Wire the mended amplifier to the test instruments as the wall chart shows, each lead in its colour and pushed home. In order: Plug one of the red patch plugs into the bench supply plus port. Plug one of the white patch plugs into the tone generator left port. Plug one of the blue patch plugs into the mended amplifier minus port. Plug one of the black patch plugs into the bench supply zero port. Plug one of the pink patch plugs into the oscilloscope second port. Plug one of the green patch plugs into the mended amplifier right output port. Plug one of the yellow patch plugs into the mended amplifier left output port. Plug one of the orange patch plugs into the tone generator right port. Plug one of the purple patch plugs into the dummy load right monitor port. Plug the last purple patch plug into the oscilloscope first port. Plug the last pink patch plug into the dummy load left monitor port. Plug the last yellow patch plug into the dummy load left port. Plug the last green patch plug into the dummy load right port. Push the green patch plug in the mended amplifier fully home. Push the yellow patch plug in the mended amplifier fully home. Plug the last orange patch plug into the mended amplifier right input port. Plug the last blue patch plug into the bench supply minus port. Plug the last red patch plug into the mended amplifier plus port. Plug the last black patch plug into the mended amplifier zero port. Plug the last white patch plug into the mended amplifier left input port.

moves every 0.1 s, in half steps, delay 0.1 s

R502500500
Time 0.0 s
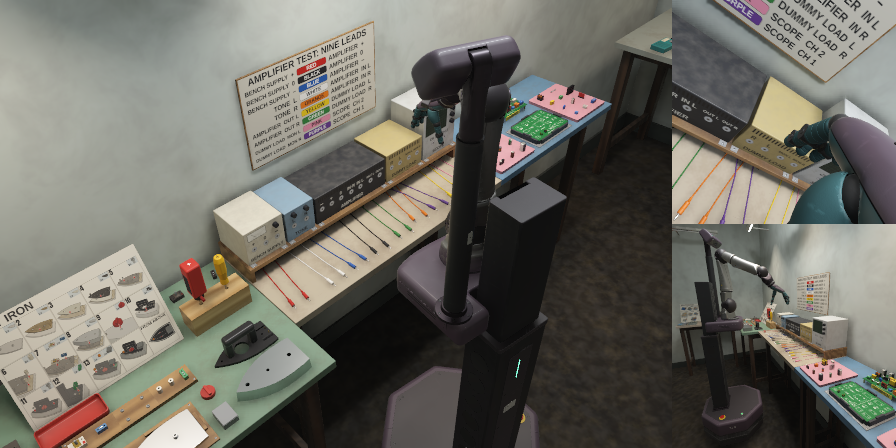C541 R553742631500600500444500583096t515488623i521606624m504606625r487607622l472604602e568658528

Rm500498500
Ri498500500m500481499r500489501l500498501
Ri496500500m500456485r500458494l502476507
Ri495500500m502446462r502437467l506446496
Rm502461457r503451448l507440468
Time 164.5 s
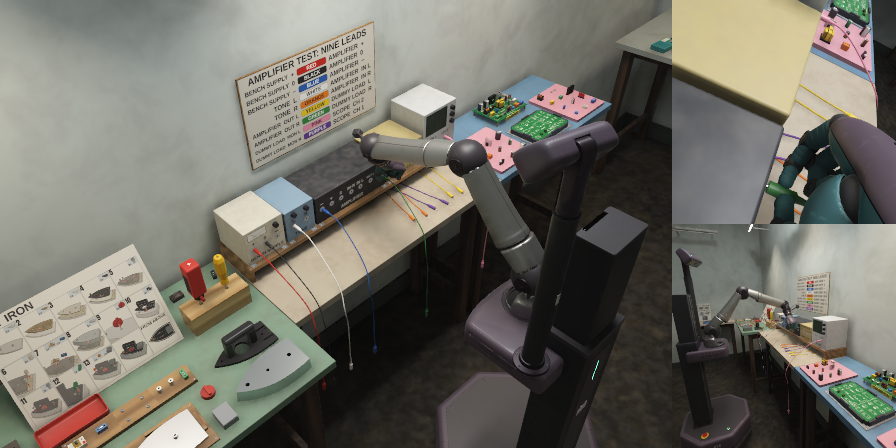C541 R523800653481597514580507560000t516535606i519554608m506545564r490543556l479542551e571722566

R487498512t505520488i505479484
R483496512l500500499
R485496512i505479483
R487496512
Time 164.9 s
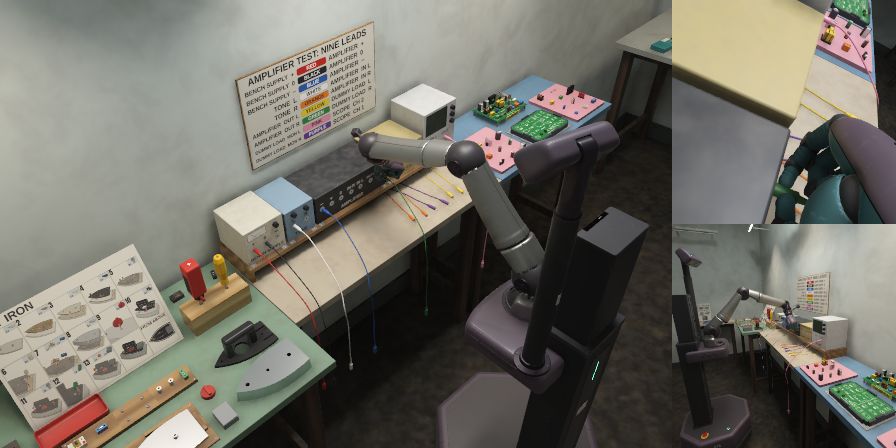C541 R522800654481597514580507559000t515535606i519554609m507545563r490543556l478542551e570723567

R485494512t505520488i505480484
R485494508
R485496506
R485498506
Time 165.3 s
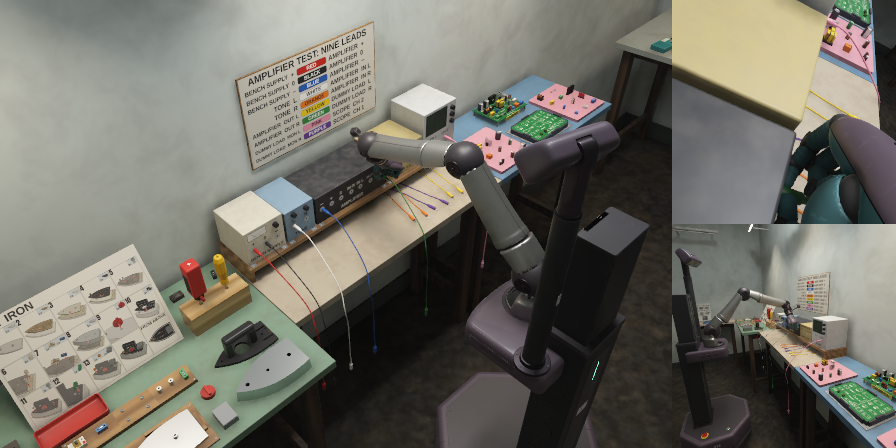C541 R521800655481597514580507559000t513536606i518555610m507545563r490543556l478542551e569724568

R487498508
R491498507
R491498507
hold
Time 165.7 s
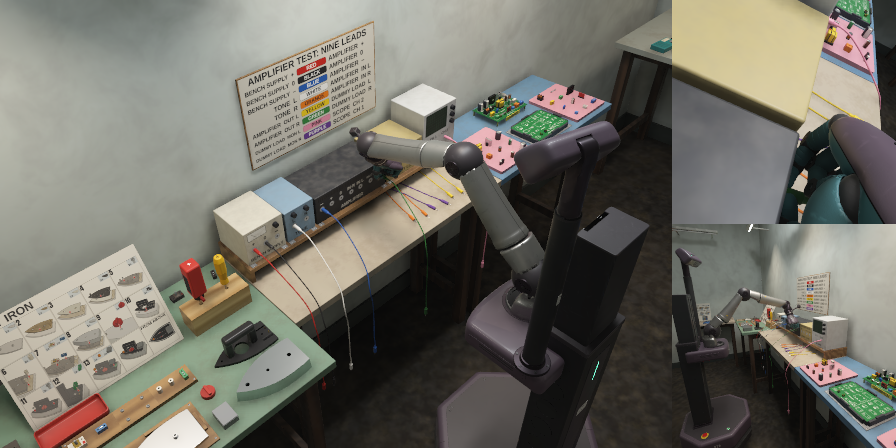C541 R521800656481597514580507559000t513536606i518555610m507545563r490543556l478542551e568725568

hold
hold
R496496501
hold
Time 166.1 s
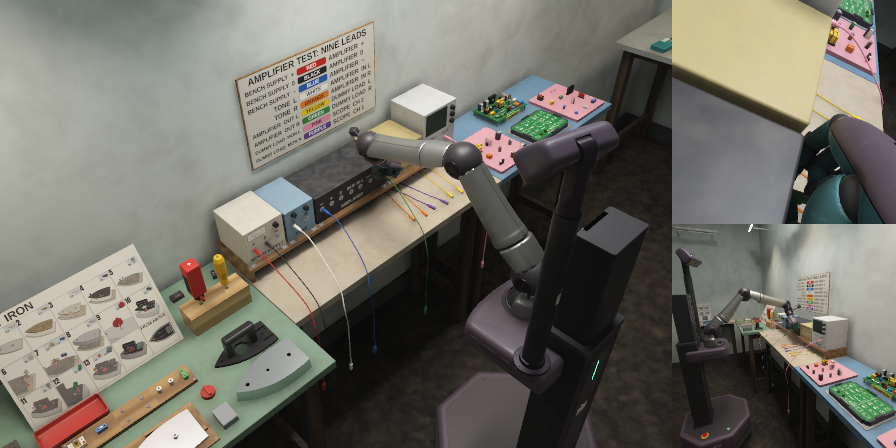C541 R520800656481597514580507559000t513536606i518555610m507545563r490543556l478542551e568725568

R496494501
hold
R492494499
R490494499
R490496499
hold
R494496503
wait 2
R500496502
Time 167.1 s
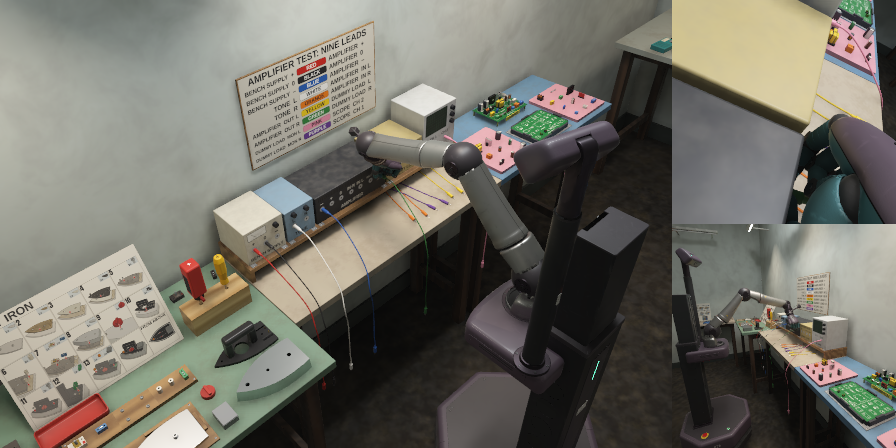C541 R520800656481597514580507559000t513536606i518555610m507545563r490543556l478542551e568725568

R502496500
hold
R502496500t505515491i504483488
Rt501505498i501494497
Rt500499500i500501500
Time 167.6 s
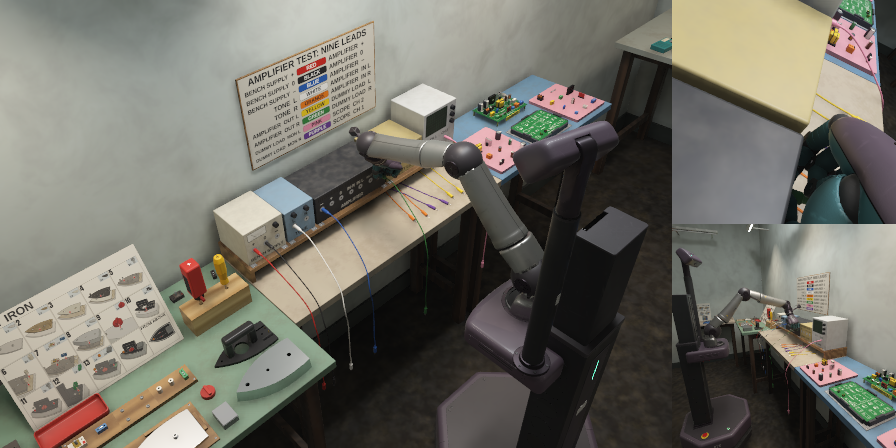C541 R520800656481597514580507559000t513536606i519555610m507545563r490543556l478542551e568724568

Rt500497500i500503500
Rt500494501i500505499
R502498498500500498500t502492500i499510498m500499505r500498503l500499503
R504498498t503497500i499507498m500499506r500499503
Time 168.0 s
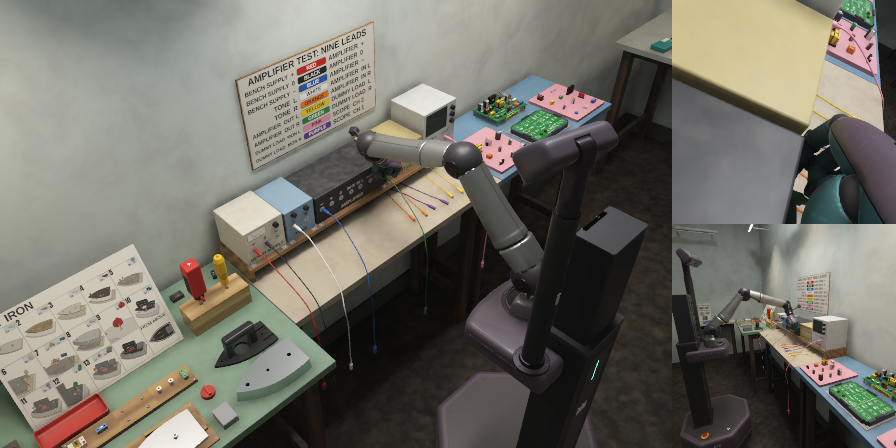C541 R520799656481597514580507560003t513533606i518558609m507545563r490543556l478542551e569724568

Rt503500500i499503499m500500506r500498506l501498506
R506498497m500500506r500500504l501499503
R514492486t501501500i500499500m499500505r500500504
R525486475r500500502l500500502
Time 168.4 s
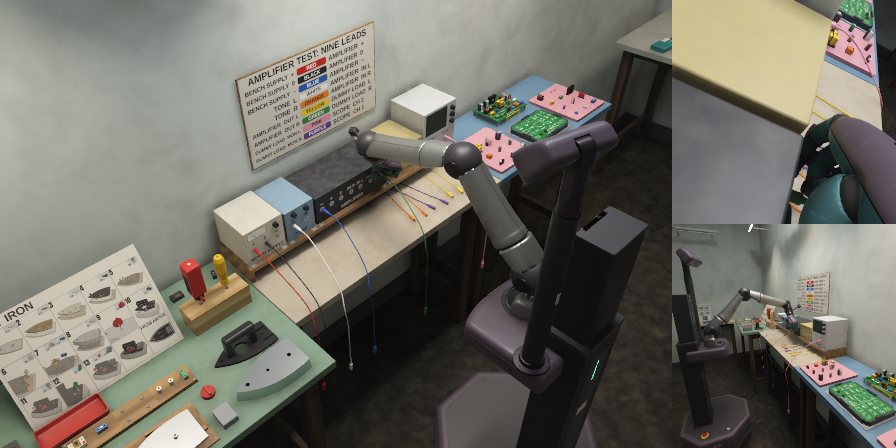C541 R520799656481597514580507560009t516530606i518564608m507544572r490541562l479539556e569724568

R535476461502498502500t501500500r500500502l500500503
R544470452504496503500m500500501r500500502l500500502
R551460443507494505500l500500502e561436444
R553454441507492507500r500499501
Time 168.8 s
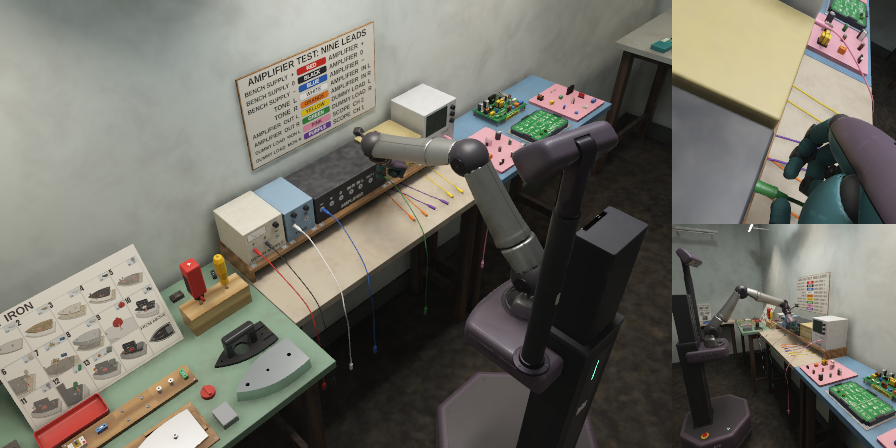C541 R524797651481597515579507560008t517530606i518564608m506544574r490541565l478539558e572719563

R542464454507492505500l501500501
hold
R513492488
hold
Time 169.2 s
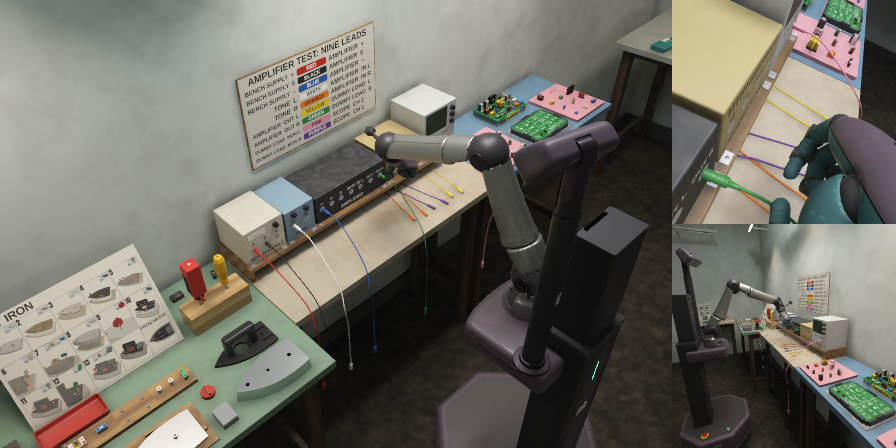C541 R531791644477596518577507564008t517530606i518564608m506544574r490540566l479539560e581710555

hold
hold
B500499500
B500492500
B500479500
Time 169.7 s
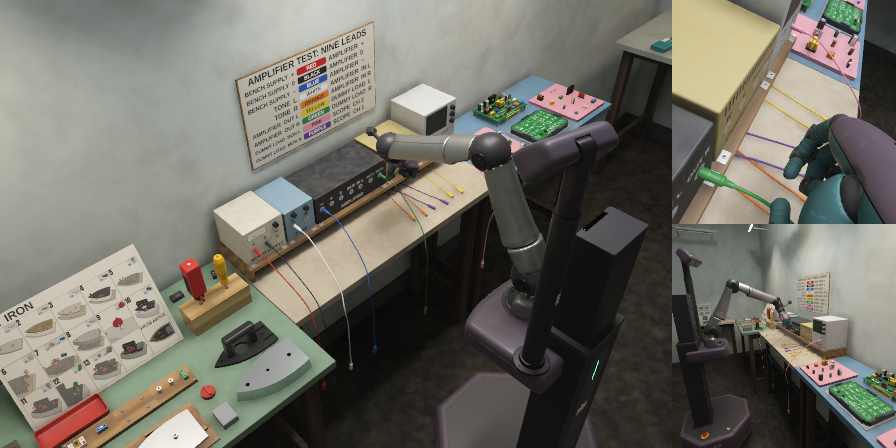C541 R531791644477596518577506564008t517530606i518564608m506544574r490540566l479539560e582710555

B500464500
B500452500
B500443500
B500439500
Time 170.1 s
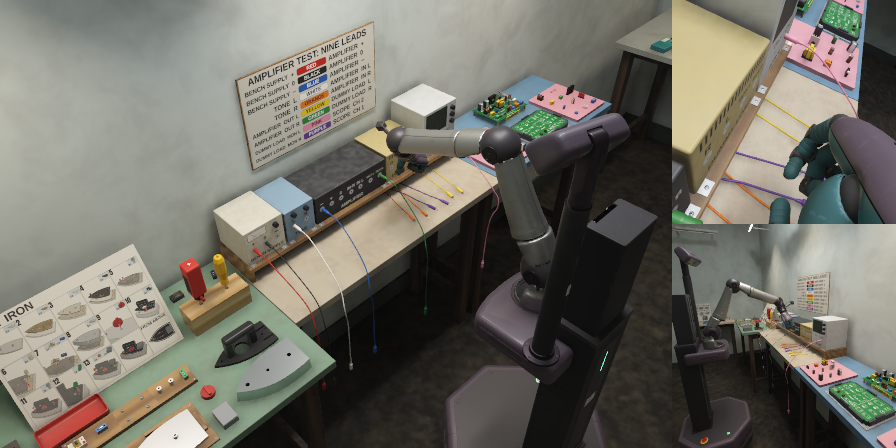C541 R542791652477596518577506564008t517530606i518564608m506544574r490540566l479539560e592710564

B500440500
B500445500
B500453501
B500465501
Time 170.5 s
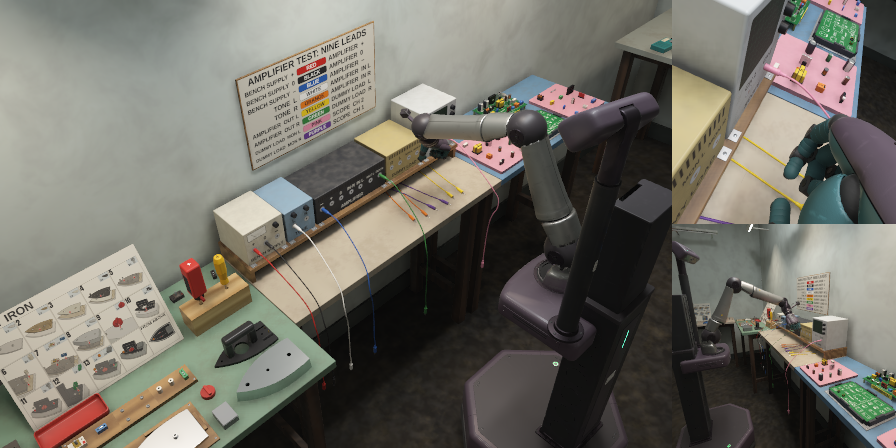C541 R561791669477596518577507564008t517530606i518564608m506544574r490540566l479539560e611710580

B500480500
hold
R497498494500500500500
hold
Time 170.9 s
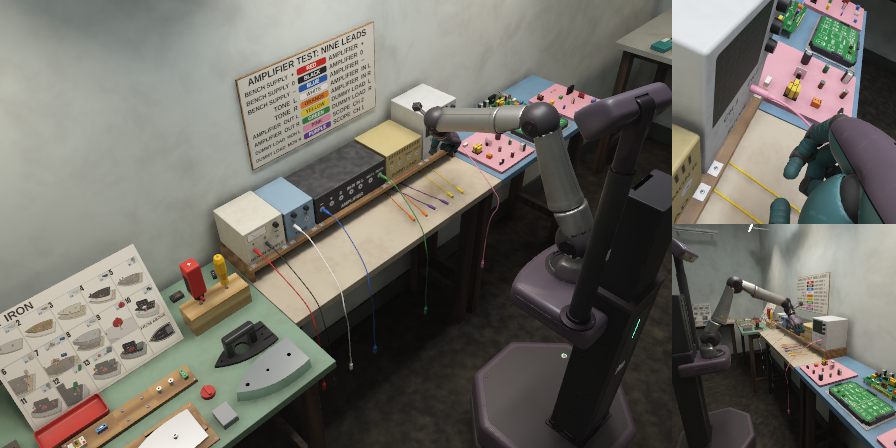C541 R569791676477596517576507564008t517530606i518564608m506544574r490540566l479539560e619710586

hold
hold
hold
hold
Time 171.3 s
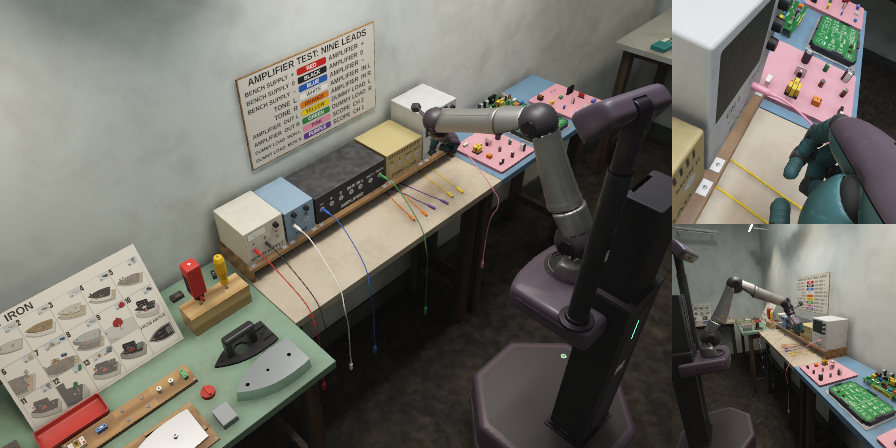C541 R568791675477596517576507564008t517530606i518564608m506544574r490540566l479539560e619710586

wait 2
R504502498498498498500
R504504498496496497500
R506508497491492495500
R505512495487488492500
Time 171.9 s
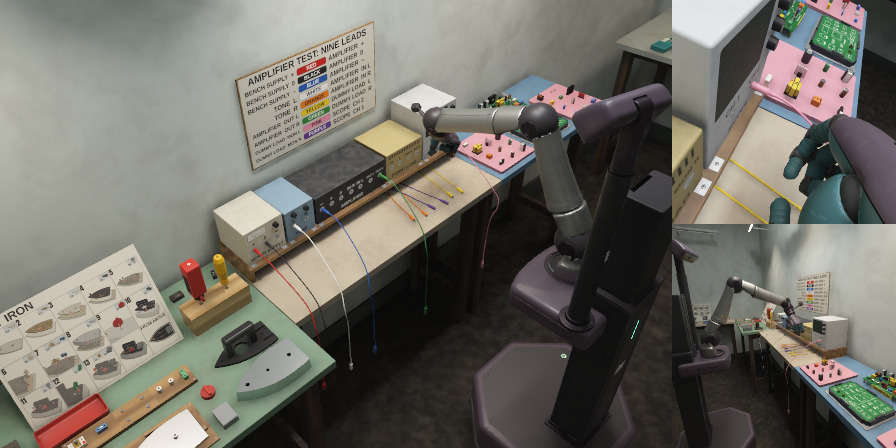C541 R568791675478596516576507565008t517530606i518564608m506544574r490540566l479539560e619710586

R507518493483484490500
R509522491480480486500e493508511
R511524489476476487500e492510513
R510528487472472486500e492510515
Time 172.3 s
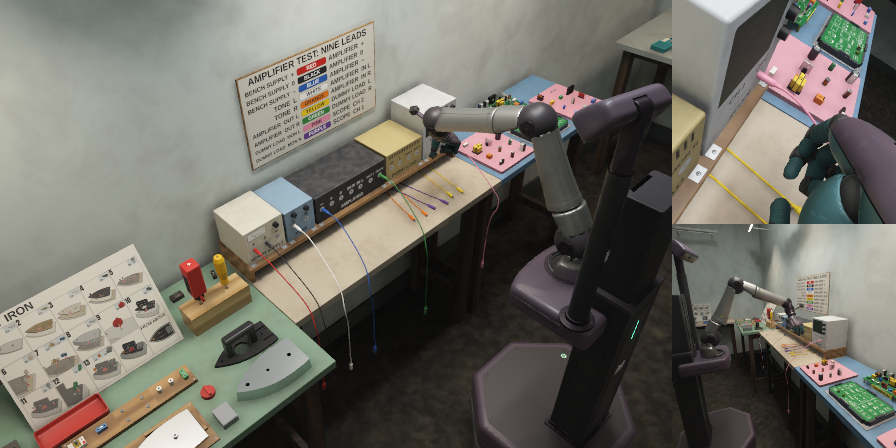C541 R569794674482598507571508570008t518530606i518564608m506544574r490540566l479539560e619711588

R512530484468466484500e492512519
R512532484466462484500e493514523
R514532482462458485500e493516525
R514532480460454487500e493518527
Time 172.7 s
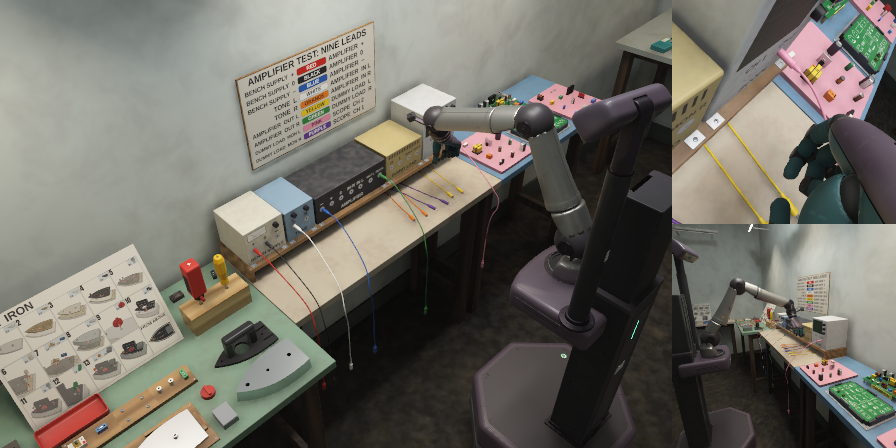C541 R571798671491599489560515579008t518530606i518564608m506544574r490540566l479539560e617713591

R513532478456450488500e494518529
R513532476454446490500e496520531
R513532476453442494500e496522533
R511530474451436498500e496522535
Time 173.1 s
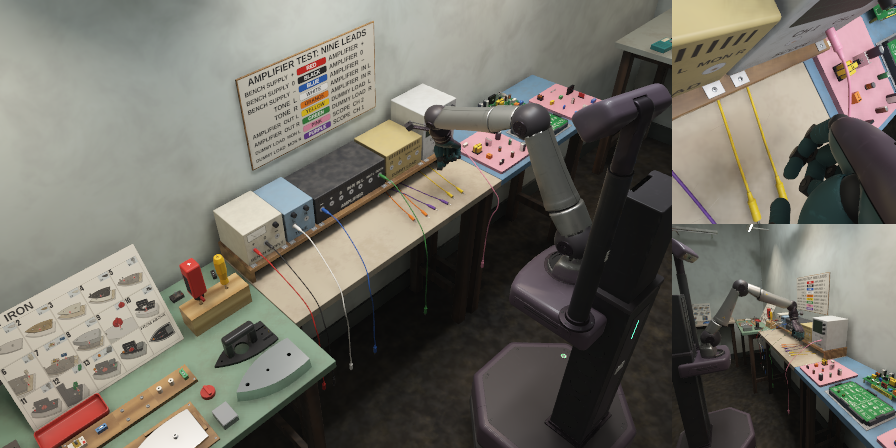C541 R573804667504594466540530587008t518530606i518564608m506544574r490540566l479539560e616715595

R511526476452434502500e496524535
R511524478452430506500e498524534
R512522480453428510500e499526536
R512520482454426516500e501526536
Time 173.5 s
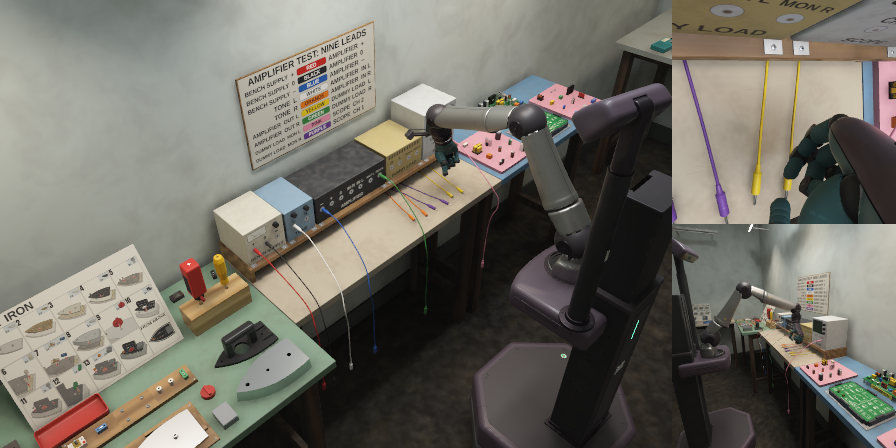C541 R575808662520582447510552585008t518530606i518564608m506544574r490540566l479539560e616719600

R510518485454424522500e501528538
R511516489457422526500e503528536
R509516491462422531500e503530536
R509514495464422535500e505530536
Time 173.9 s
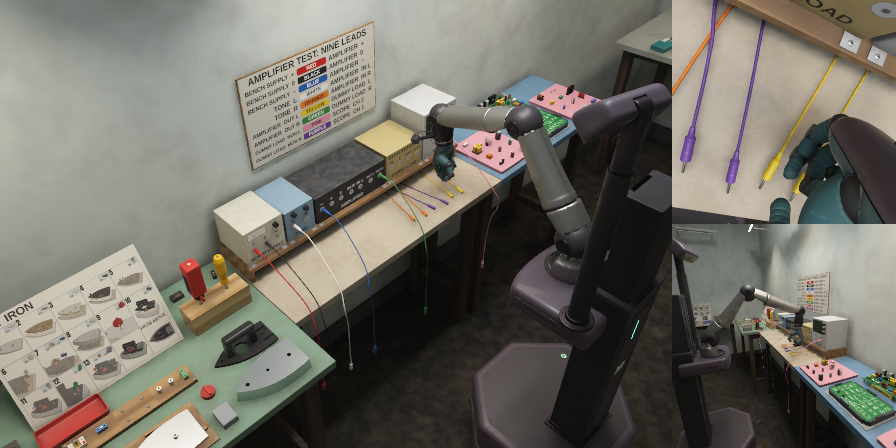C541 R578811659537570439473571565008t518530606i518564608m506544574r490540566l479539560e616723606

R508514499469424538500e507530535
R506512501471426542500e507530535
R505512505476428546500e506530533
R503512506480432547500e508528531
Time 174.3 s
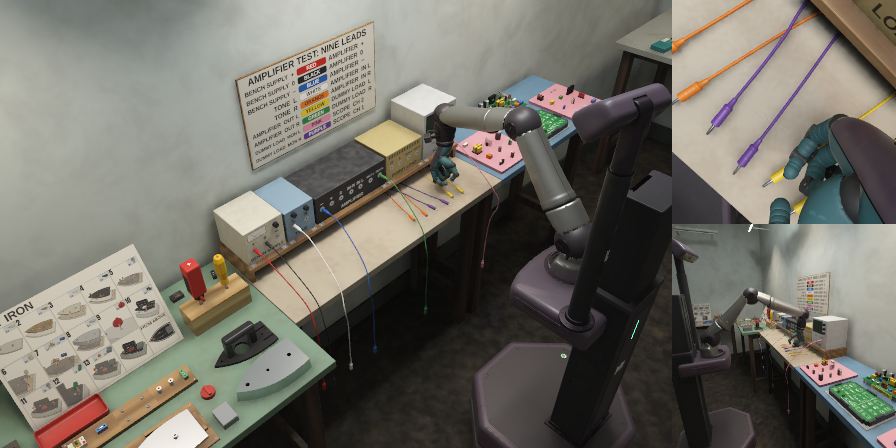C541 R579813659548568444438571533008t518530606i518564608m506544574r490540566l479539560e617727611

R503512510484434548500e508528531
R501512510486438548500e508528529
R500512512490442548500e508528529
R500512514492446547500e509526525
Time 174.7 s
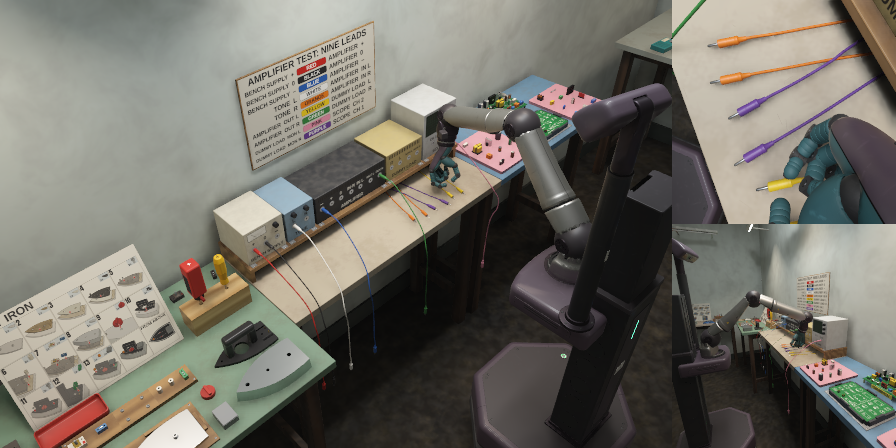C541 R579815661549575455416554499008t518530606i518564608m506544574r490540566l479539560e618731616

R498510512496450547500e509524525
R498508512498456545500e509522521
R498508512499460540500e507520519
R498506512501464536500e506520517
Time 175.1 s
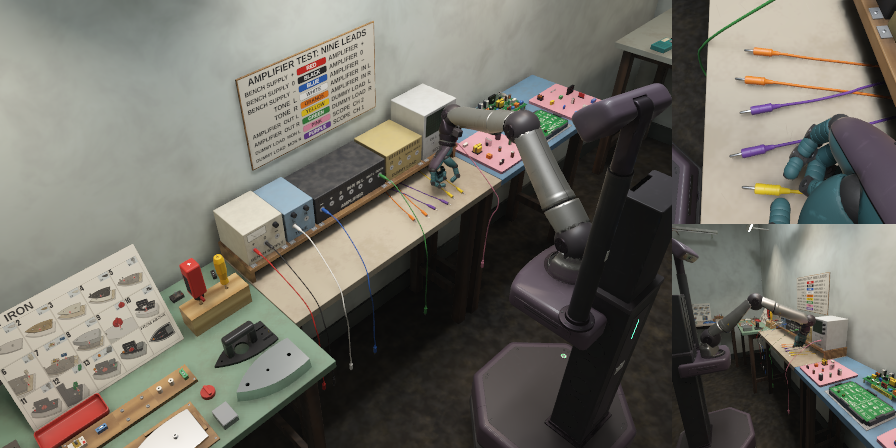C541 R578817664540584464409532473008t518530606i518564608m506544574r490540566l479539560e619735619

R497506510502470532500e506516515
R497504508502476528500e506516513
R497502506501480524500e504512512
R499502506501484520500
